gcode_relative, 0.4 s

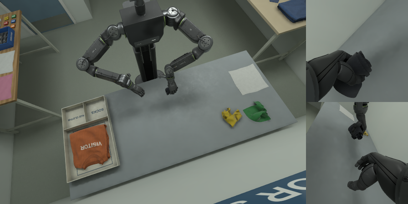R 407 -169 152, 0 0 -100, 58 82 0, 46, tips 13 11 104, 18 69 106, 3 68 105, -10 69 102, -23 71 92. L 467 82 127, 0 0 -100, -100 0 0, 24, tips 13 -21 105, 18 -60 105, 3 -56 105, -11 -52 102, -23 -54 91. Base. Camera 916 -130 1187, -35 4 -93, 29 96 -7

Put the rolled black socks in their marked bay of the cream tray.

T1 G91 G1 X0.3 Y-0.3 Z-0.2 A0.0 B0.0 C0.0 S45.8
T2 G91 G1 X0.3 Y-0.3 Z-0.1 A0.0 B0.0 C0.0 S22.1
M100 (base) -2.5 -19.7 0.1
